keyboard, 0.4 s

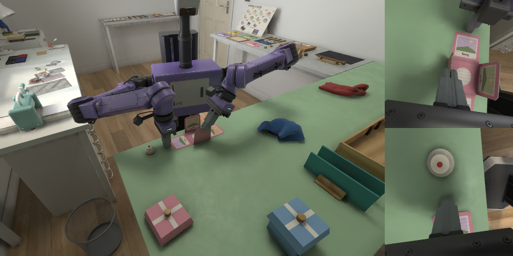R -102 507 550, 0 100 0, -46 0 89, 0. L 48 442 578, -49 85 -21, -46 -4 89, 0. Base. Camera 519, -1 61 79, 100 1 0

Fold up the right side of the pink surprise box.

R> d5 w2 L> x1
